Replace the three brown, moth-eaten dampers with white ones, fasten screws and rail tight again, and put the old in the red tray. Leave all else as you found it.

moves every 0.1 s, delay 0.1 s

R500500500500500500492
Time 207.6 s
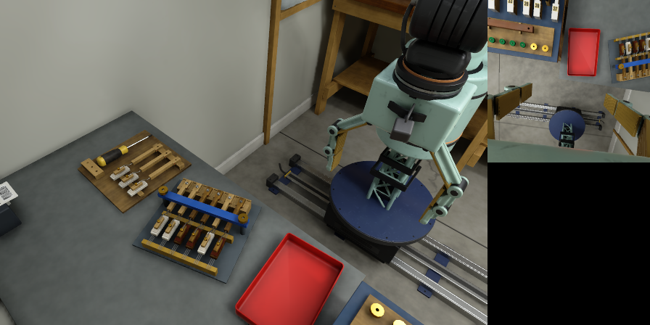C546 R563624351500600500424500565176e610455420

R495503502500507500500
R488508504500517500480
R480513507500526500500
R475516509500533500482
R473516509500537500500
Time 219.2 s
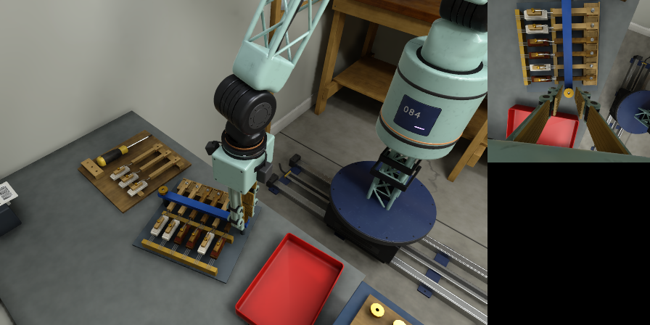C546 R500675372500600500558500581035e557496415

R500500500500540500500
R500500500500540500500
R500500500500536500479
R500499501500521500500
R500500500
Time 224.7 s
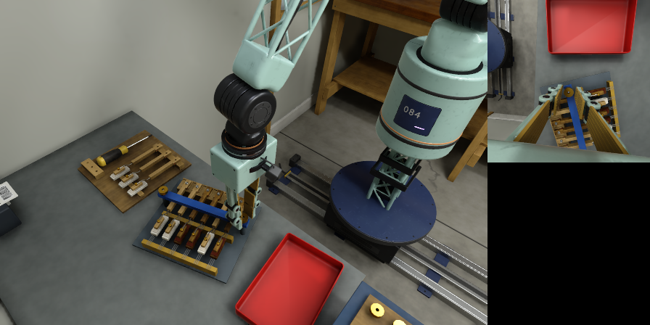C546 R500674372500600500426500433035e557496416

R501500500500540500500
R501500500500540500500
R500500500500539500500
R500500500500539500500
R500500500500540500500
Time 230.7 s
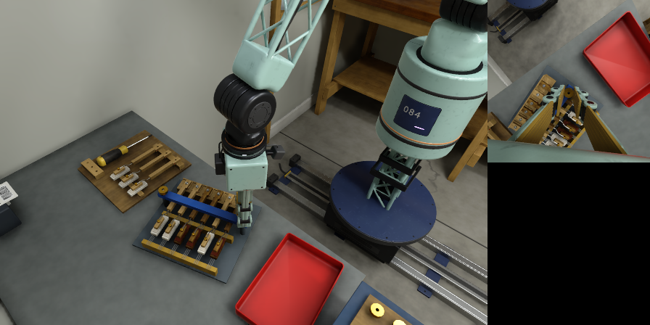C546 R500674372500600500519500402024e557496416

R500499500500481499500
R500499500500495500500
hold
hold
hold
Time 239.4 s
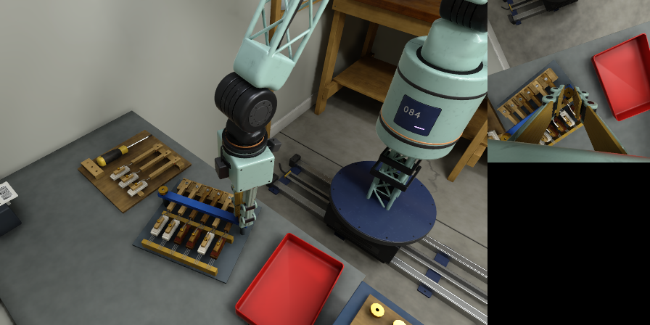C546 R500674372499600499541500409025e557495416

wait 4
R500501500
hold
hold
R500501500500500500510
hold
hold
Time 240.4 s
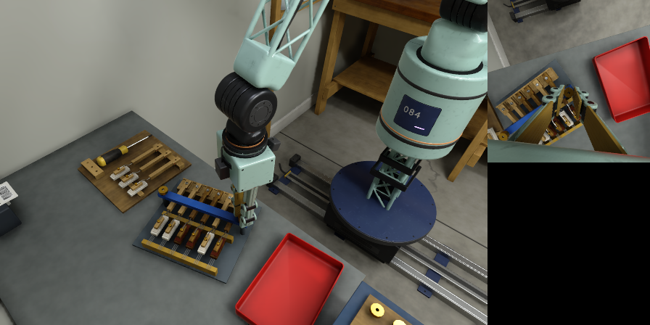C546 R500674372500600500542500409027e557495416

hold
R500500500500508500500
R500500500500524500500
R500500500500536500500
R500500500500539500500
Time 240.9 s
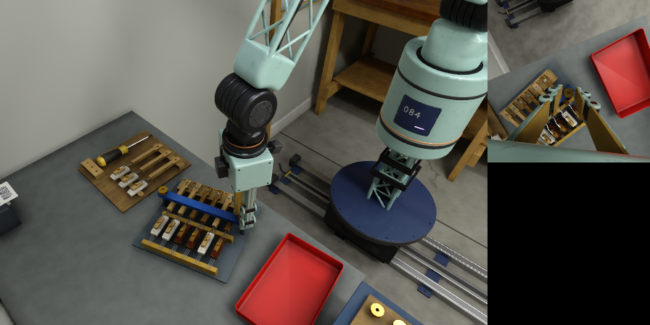C546 R500674372500600500526500403035e557495416

R500500500500540500500
R500500500500540500500
R500500500500539500500
R500500500500539500500
R500500500500539500500
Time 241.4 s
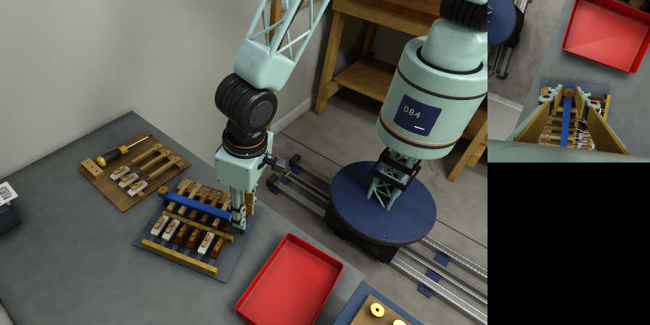C546 R500674372500600500452500412035e557495416

R500500500500539500500
R500500500500539500500
R500500500500539500500
R500500500500540500500
R500500500500540500500
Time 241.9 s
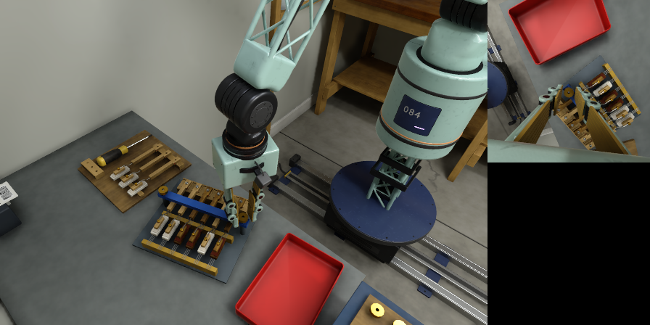C546 R500674372500600500405500470035e557495416

R500500500500539500500
R500500500500539500500
R500500500499539500500
R500500500499539500500
R500500500500540500500
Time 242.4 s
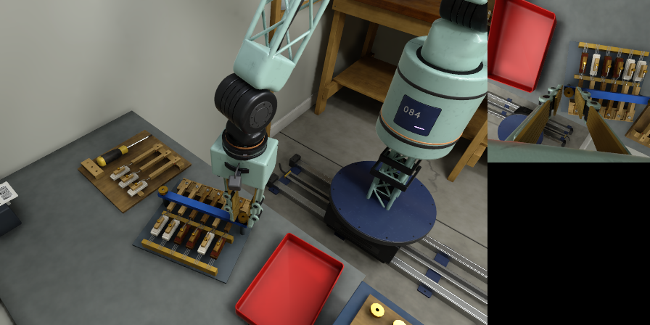C546 R500674372500600500407500538035e557495416

R500500500500539500500
R500500500500539500500
R500500500500539500500
R500500500500539499500
R500500500500540500500
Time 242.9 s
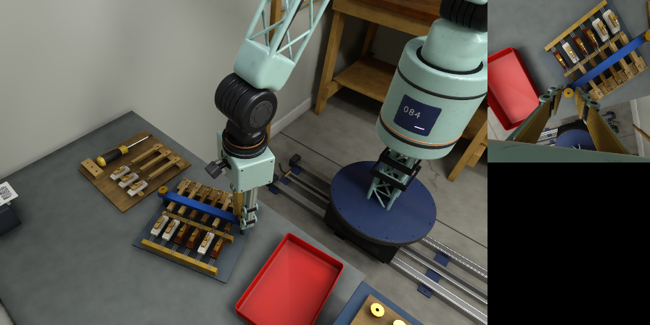C546 R500674372500600500466500594035e557495416

R500500500500540500500
R500500500500539500500
R500500500500539500500
R500500500500539500500
R500500500500539500500
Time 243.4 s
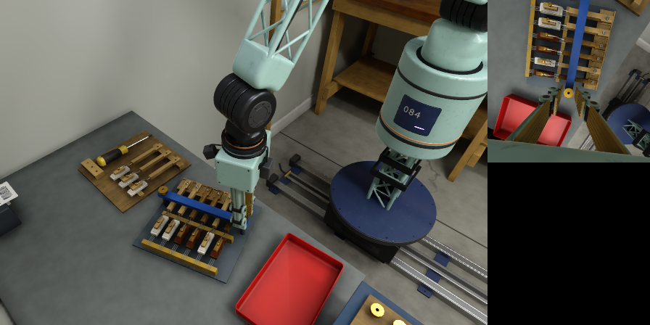C546 R500674372500600500541500591035e557495416

R500500500500540500500
R500500500500540500500
R500500500500539500500
R500500500500539500500
R500500500500538500479
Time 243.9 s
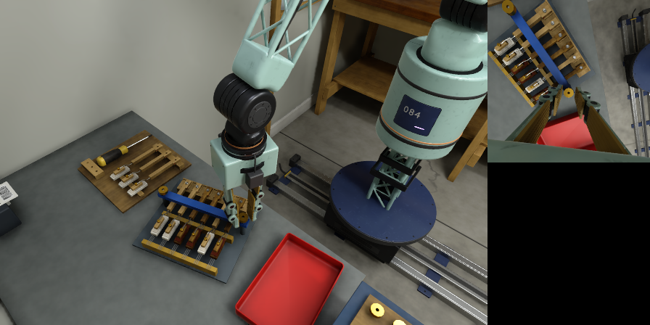C546 R500674372500600500593500537035e557496416

R500500500500526500500
hold
hold
hold
hold
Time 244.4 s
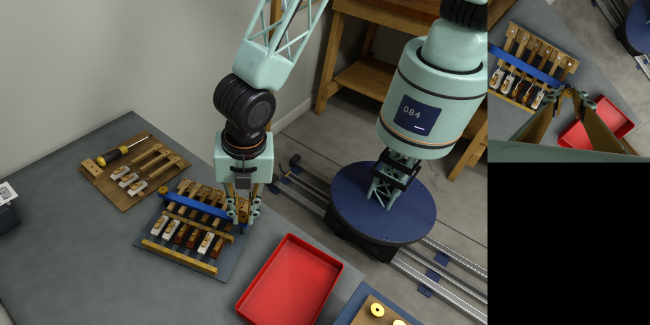C546 R500674372500600500600500499023e557496416

R500500500500483500500
R500500500500466500500
R500500500500461500500
R500500500500461500500
R500500500500460500500
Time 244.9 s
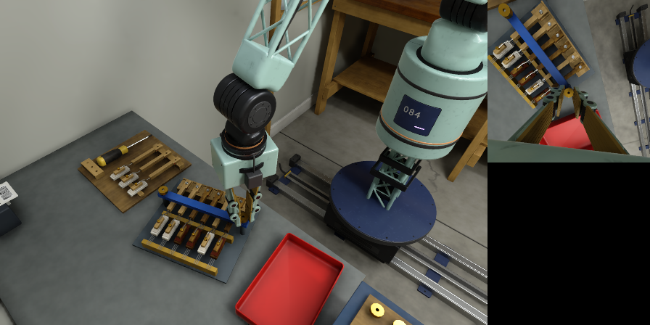C546 R500674372500600500589500546023e557496416

R500500500500460500500
R500500500500461500500
R500500500500461500500
R500500500500461500500
R500500500500461500500
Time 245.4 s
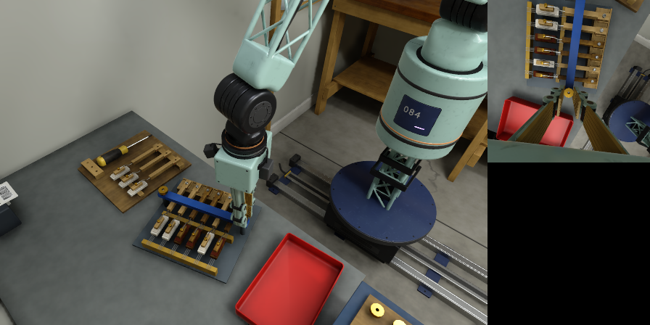C546 R500674372500600500532500595023e557495416

R500500500500460500500
R500500500500460500500
R500500500500461500500
R500500500500461500500
R500500500500461500500
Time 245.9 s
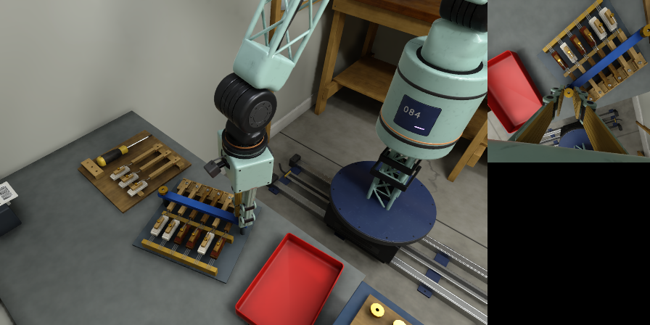C546 R500674372500600500457500590023e557495416

R500500500500461500500
R500500500500460500500
R500500500500460500500
R500500500500460500500
R500500500500461500500
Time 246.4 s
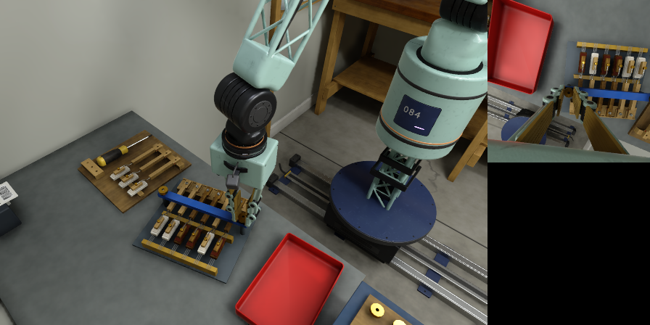C546 R500674372500600500406500535023e557495416

R500500500500461500500
R500500500500461500500
R500500500500461500500
R500500500500460500500
R500500500500460500500
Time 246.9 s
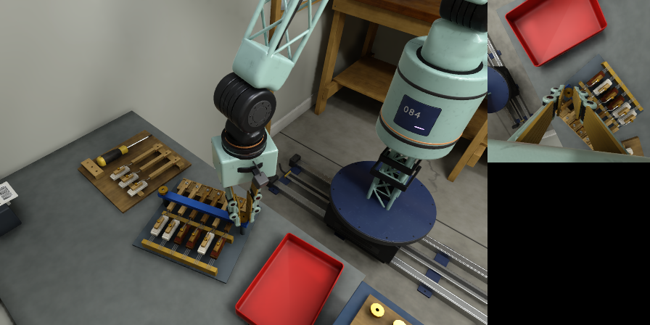C546 R500674372500600500408500461023e557495416

R500500500500461500500
R500500500500461500500
R500500500500461501500
R500500500500461501500
R500500500500461500500
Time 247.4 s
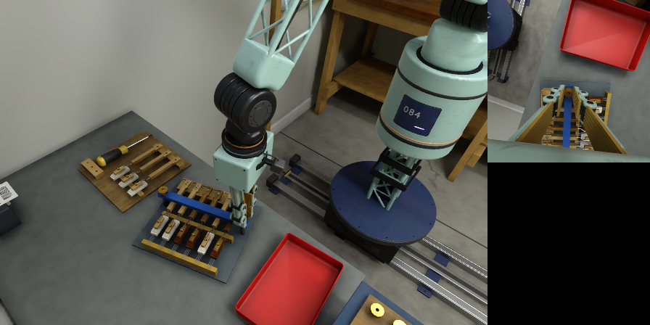C546 R500674372500600500461500408023e557495416

R500500500500460500500
R500499500500460500500
R500498500500460500500
R500498500500469500500
R500498500500485500500
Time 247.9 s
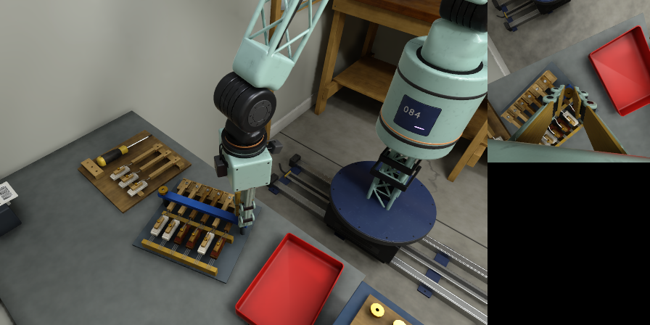C546 R500674372500600500529500404023e557495416

hold
hold
hold
R500494500
R500487499500501500500
R498483494500508500500
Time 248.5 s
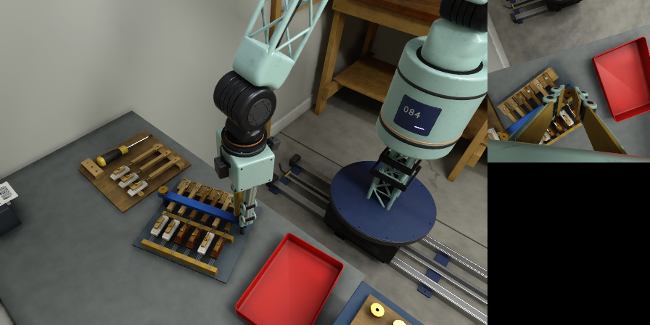C546 R500672372500600500541500409023e558494416

R494486486500517500500
R488494473500525500500
R485503464500530500500
R486514465500533500500
R489523474499532501500
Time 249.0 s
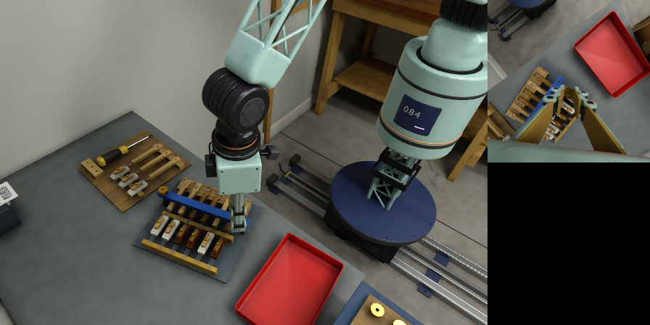C546 R496667362501600501506501400023e558497412

R494529486498527502500
R498531495498520502500
R500529499498511502500
R500526500499503501500
R500521501
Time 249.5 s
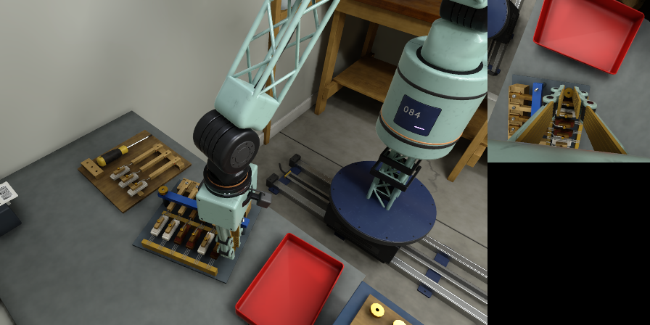C546 R493682354500600500463500407023e554510405

R500515500500500500500
R500508500
R500503500
hold
hold
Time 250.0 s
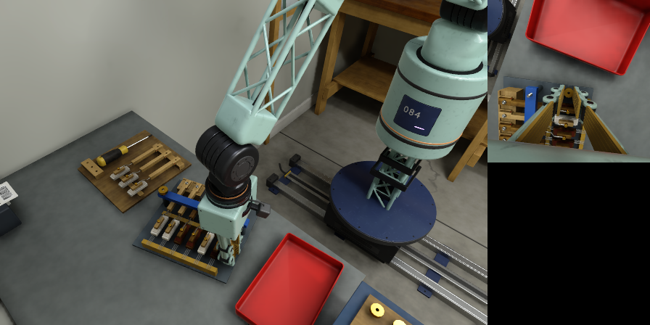C546 R493689354500600500462500407023e552515404

R500500500500500500512
hold
hold
hold
hold
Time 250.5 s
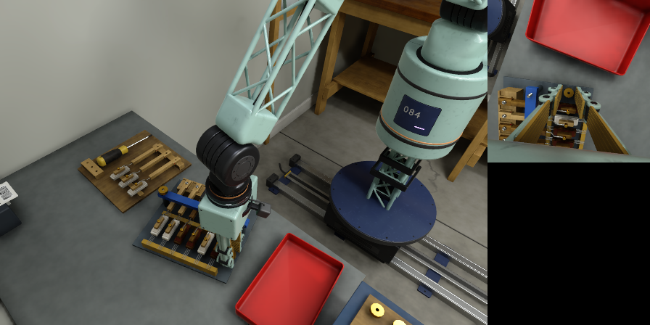C546 R493689354500600500462500407035e552515404

hold
R500491500
R500482500
R500475500500502500500
R500476500500506500500
R500477501500518500500
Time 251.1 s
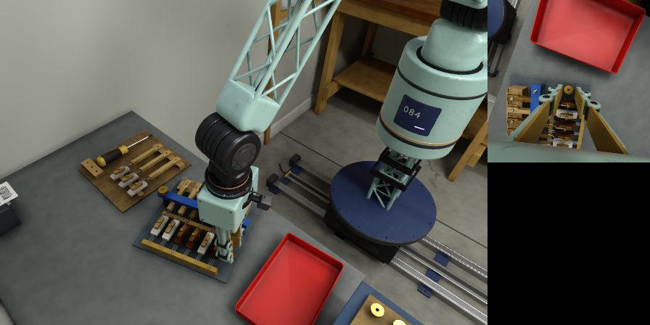C546 R493681354499600500460499408035e554510405

R500481501500531499500
R498484501500537499500
R497485503501537499503
R496487504501537499500
R493490505500537500500
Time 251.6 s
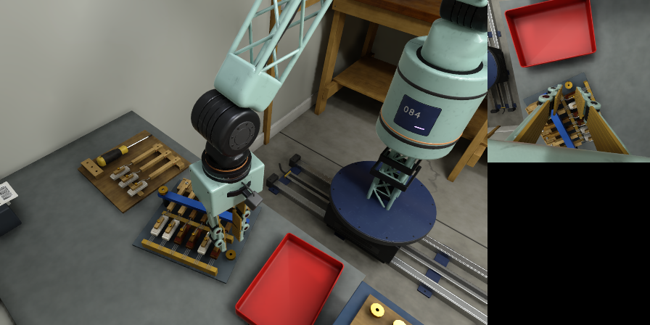C546 R492671355500600500415500448038e556503408

R491492507500537500500
R490493509500537500500
R488495510500537500500
R487497511500536500500
R486499512500536500503
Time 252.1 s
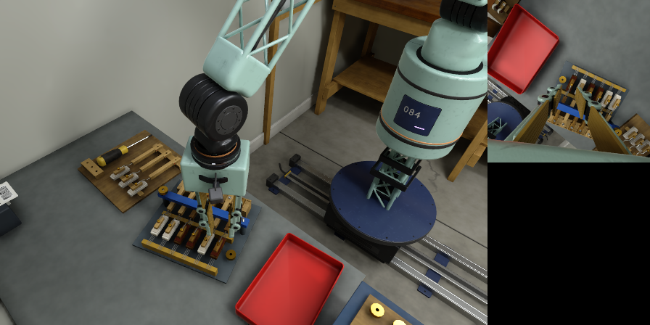C546 R486667360500600500401500517038e555501412

R486499512500537500500
R486499512500537500500
R486499512500537500500
R486499512500536500500
R485498513500536500500
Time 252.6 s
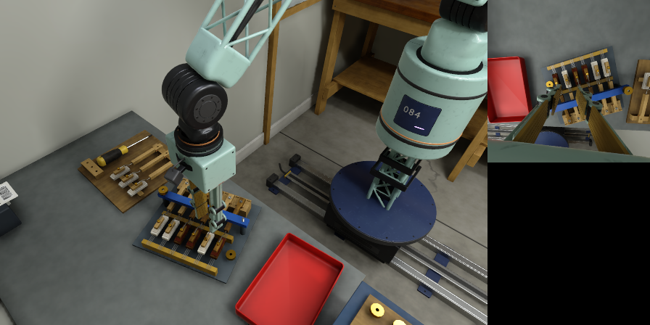C546 R479666366500600500437500578041e550503417

R485499513501537500500
R486499512501537500500
R486499512500537501503
R486500513500537501500
R486499512500537500500
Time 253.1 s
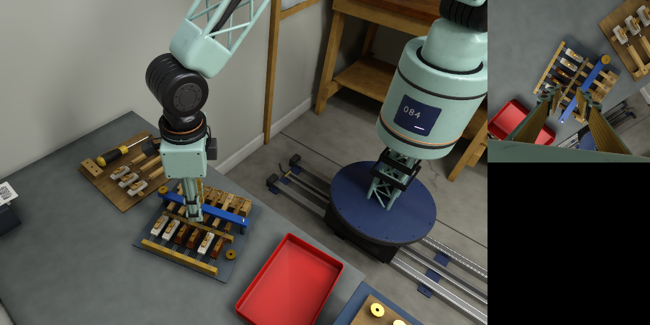C546 R471666373500600500503500600043e546504421

R486499512500536500500
R486499513500536500500
R485499512500537501500
R486499512501537501500
R486498512501537500503
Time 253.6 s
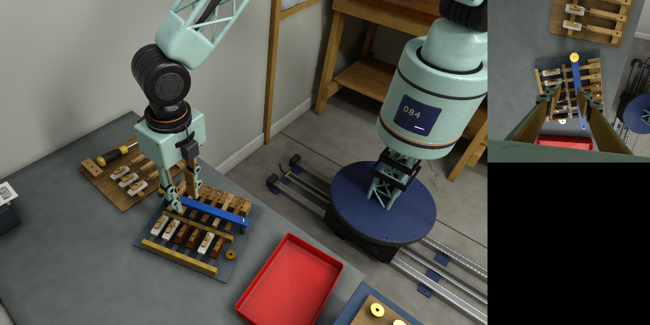C546 R463665380500600500568500573044e542506426

R485499512500537500500
R485500512500537500503
R487499512500536501500
R486499512500536501500
R486499513500537501500
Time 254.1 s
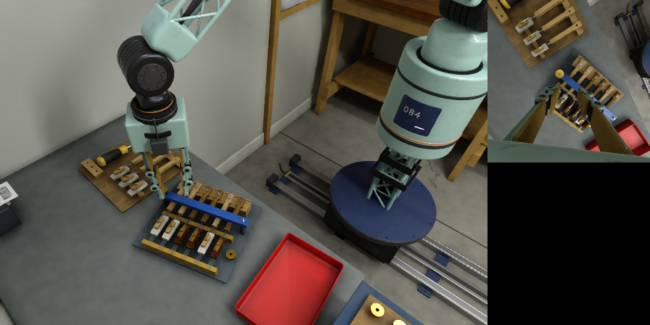C546 R455665386501600500598499518048e538508430

R485499513500537500500
R486499512500537500500
R486500511500537500503
R490504509501536501500
R492507507501534501500
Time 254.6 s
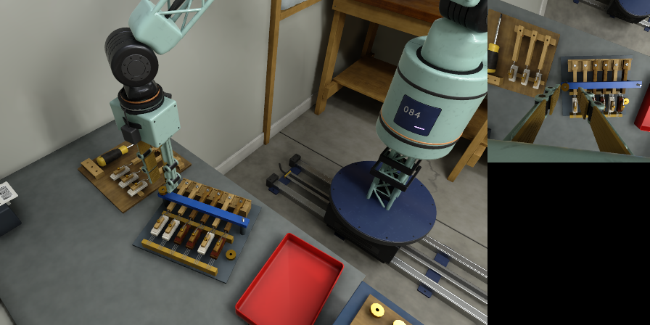C546 R447664393501600499582499442048e534511435

R496511503500524501500
R499513501500512501500
R500509500
R500503500500500500500
R500499500500500500500
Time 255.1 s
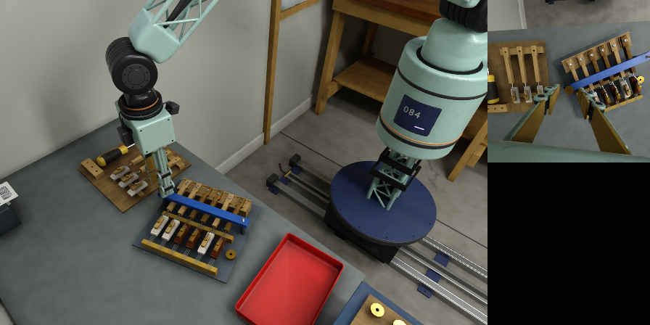C546 R445669395500600500560500420051e532515435

hold
hold
R501505500500500500486
R501511499
R501513499
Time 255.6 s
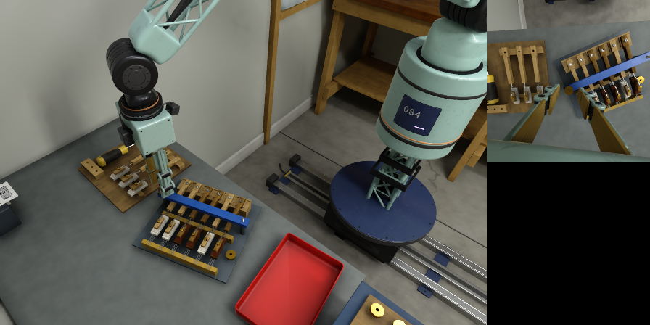C546 R446671395500600500560500420045e531515435

R500511500
R500506500
R500503500
hold
hold
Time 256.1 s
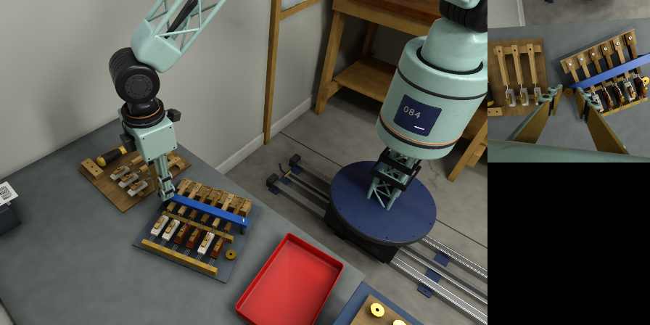C546 R446675394500600500560500420037e530518434

R500500500500500500477
hold
hold
hold
hold
hold
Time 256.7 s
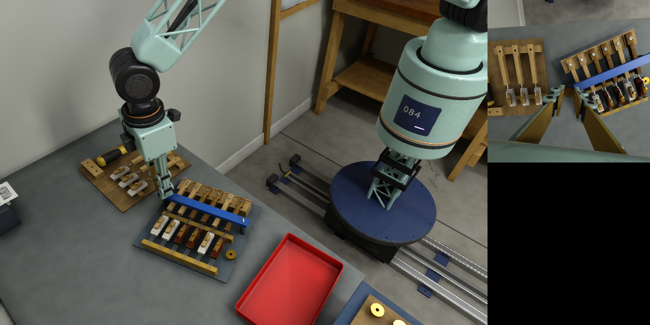C546 R446675395500600500560500420024e530518434

R500500500500497500500
R500500500500482500500
R500500500500467500500
R500500499500462500500
R500500499500460500500
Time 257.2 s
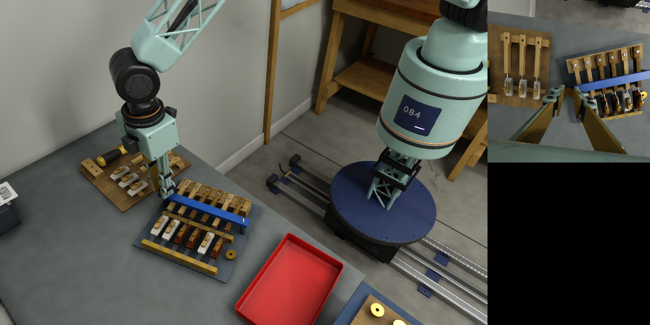C546 R446675395500600500579500439023e530518434

R500500500500460500500
R500500500500460500500
R500500500500460500500
R500500499500460500500
R500500499500460500500
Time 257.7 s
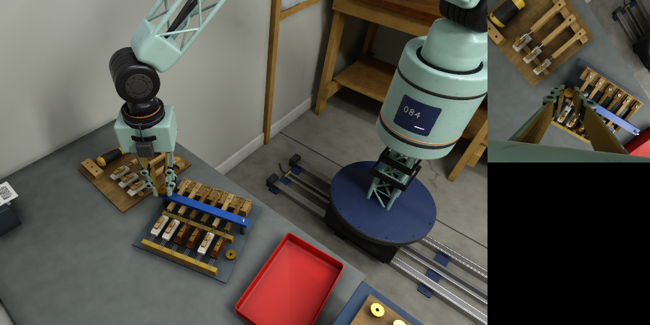C546 R446675395500600500599500511023e530518434

R500500499500460500500
R500500500500460500500
R501500500500460500500
R501500500500460500500
R501500499500460500500
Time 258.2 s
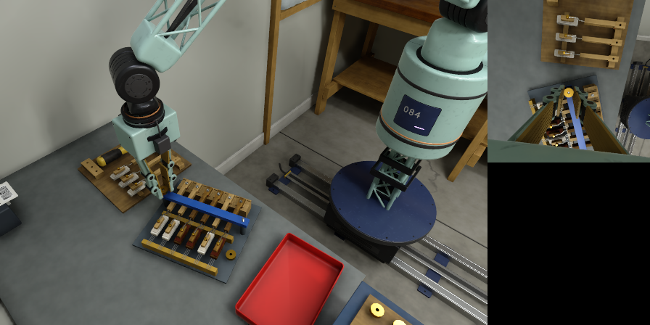C546 R446675395500600500563500578023e530518434

R501500500500460500500
R501500500500460500500
R501500500500460500500
R501500500500460500500
R501500500500460500500
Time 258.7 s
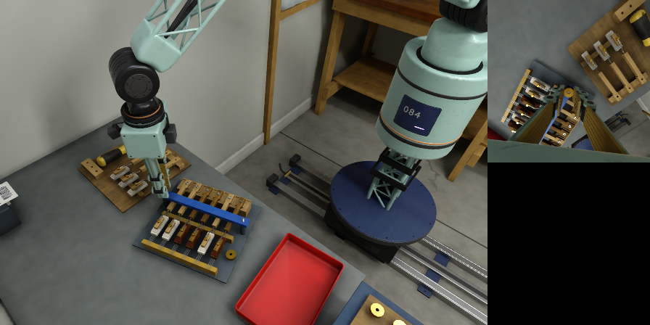C546 R445675395500600500490500600023e530518434

R501500500500460500500
R501500500500460500500
R501500500500460500500
R501500500500461500500
R501500500500461500500
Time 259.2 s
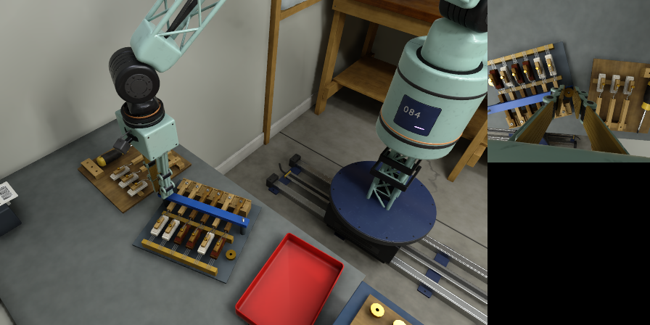C546 R446675394500600500423500564023e530518434

R501500500500460500500
R501500500500460500500
R500500500500460500500
R500500500500460500500
R500500500500460500500
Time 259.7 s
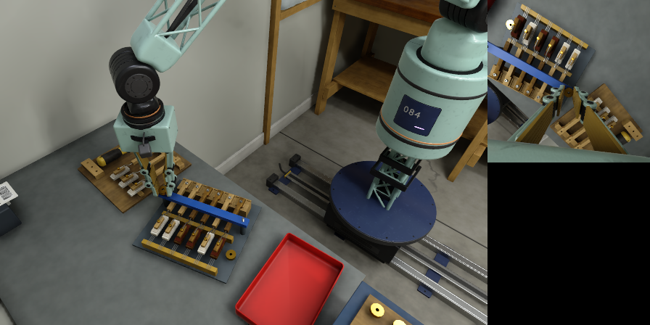C546 R446675394500600500400500493023e530518434

R500500500500460500500
R500500500500460500500
R500500500500460500500
R500500500500460500500
R500500500500460500500
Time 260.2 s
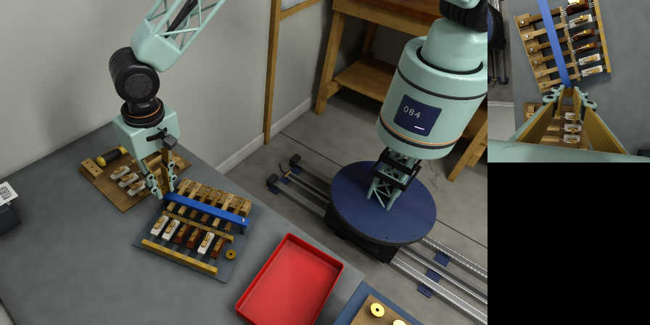C546 R446674395500600500434500425023e530518434

R500500500500460500500
R500500500500460500500
R500500500500460500500
R500500500500465500512
R500500500500481500500
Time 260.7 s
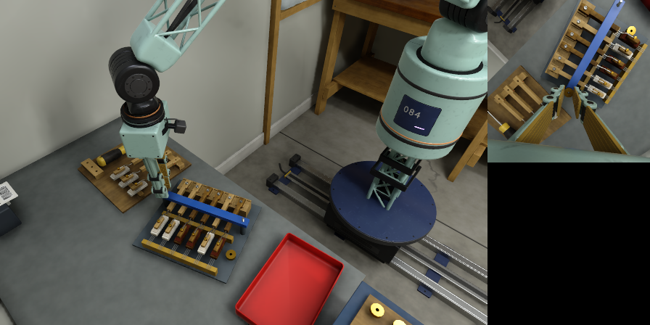C546 R446674395500600500506500400023e530518434

hold
R500500500500500500500
hold
hold
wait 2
R500500500500517500500
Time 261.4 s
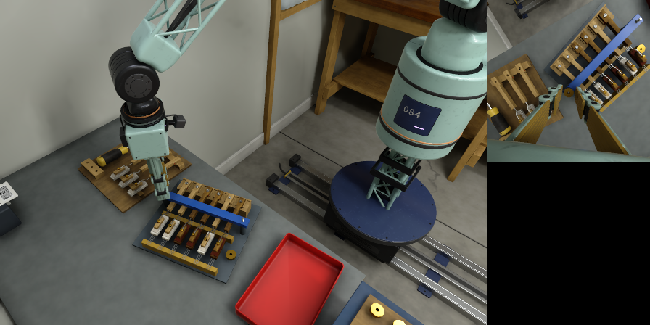C546 R446674395500600500523500403035e530518434

R500500500500534501500
R500500500500540501500
R501500499500540500500
R500500500500540500500
R500500500500540500500
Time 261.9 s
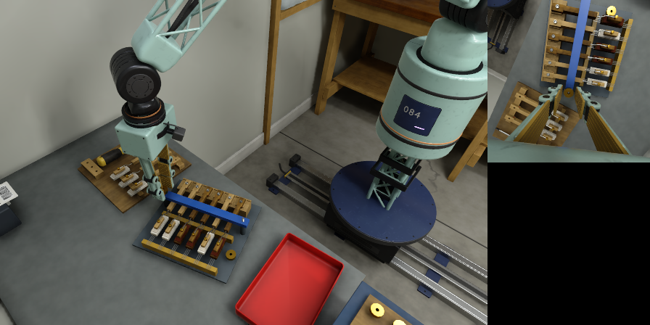C546 R446675394500600500460500409035e530518434

R500500500500540500500
R500500500500540500500
R500500500500540500500
R500500500500539500500
R500501500500540500500
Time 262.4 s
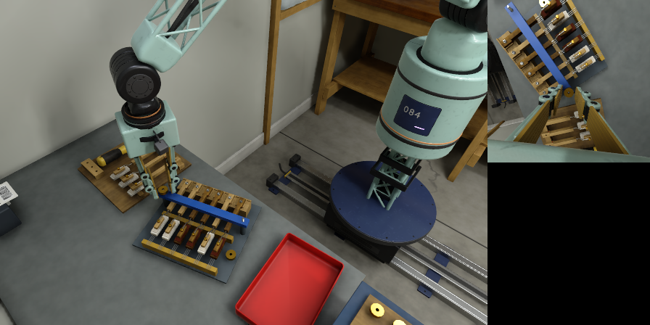C546 R446674394500600500407500463035e530518434

R500500500500540500500
R500500500500540500500
R500500500500539500500
R500500500500539500500
R500500500499540500500
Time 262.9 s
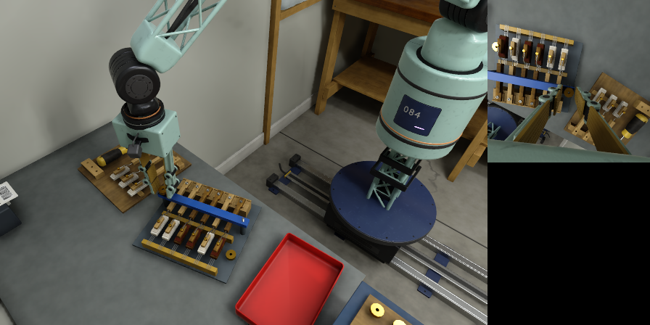C546 R446675394500600501408500539035e530518434

R500500500499540500500
R500500500500539500500
R500500500500540500500
R500500500500540500500
R500500500500540500500
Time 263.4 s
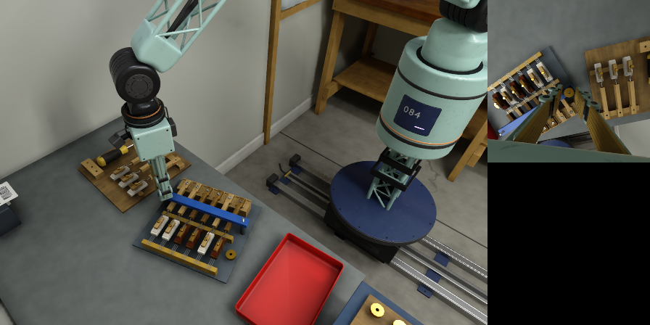C546 R446675395500600500461500592035e530518434

R500500499500539500500
R500500500500540500500
R500500500500540500500
R500500500499540500500
R500501500499539500500
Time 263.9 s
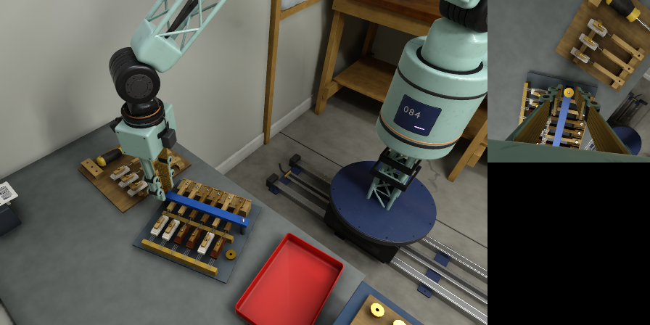C546 R446675394500600500537500593035e530518434

R500500500500539500500
R500500500500540499500
R500500500500540500500
R500500500500540500500
R501500500500540500500
